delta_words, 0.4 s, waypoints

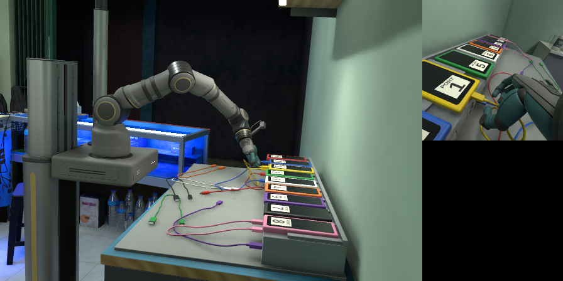R 193 323 1375, 50 86 -8, -25 5 -97, 12, tips 15 21 91, 15 57 92, 5 36 61. Base. Camera 1250, 1 17 99, 100 -6 0

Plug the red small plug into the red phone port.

R left 34 up 19 near 12 tipnear 1 ccw 20 close 1t500501500i500500500m500500501 B499500500
